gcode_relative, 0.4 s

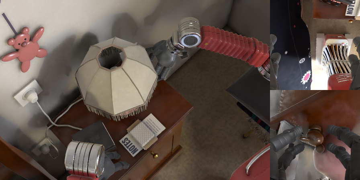R 746 -108 713, 30 56 -77, -88 48 0, 41, tips 18 -29 147, 18 28 147, -18 29 147, -18 -29 147. L 522 268 909, 0 0 -100, 0 -100 0, 126, tips 18 74 147, 18 -74 147, -18 -74 147, -18 74 147. Camera 275 285 1941, 33 -23 -91, -69 -72 -6

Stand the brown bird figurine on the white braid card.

T1 G91 G1 X5.9 Y12.0 Z-15.7 A0.0 B0.0 C0.0 S41.7
